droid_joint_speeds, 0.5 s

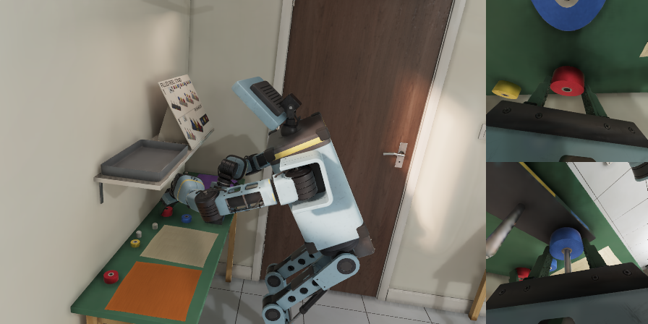R joints 77 32 -65 124 52 -89 20, 417 -60 52, 19 28 -94, -85 53 -1, 56. L joints 97 6 -82 67 49 -58 36, 651 -48 23, 46 -27 -85, 50 87 -1, 57. Torso joints 370. Base. Camera 162 1384 804, 10 -94 -33, -99 -13 9

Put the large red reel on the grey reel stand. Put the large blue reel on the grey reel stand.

[-0.02, 0.01, -0.01, -0.01, -0.02, 0.02, -0.01, 0.54, 0.00, 0.00, 0.00, 0.00, 0.00, 0.00, 0.00, 0.53, 0.000, 0.000, 0.000, 0.000]
